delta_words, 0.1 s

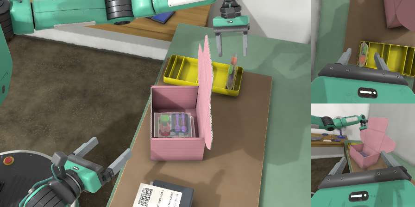R -110 807 591, 60 7 80, 77 -32 -55, 110. L 263 863 1028, 11 87 -48, -93 27 27, 73. Base. Camera 1022, 0 74 68, 100 -1 0

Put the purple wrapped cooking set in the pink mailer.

R right 1 L right 2 down 37 near 4 tipaway 1 tipleft 4 close 2 B500500500
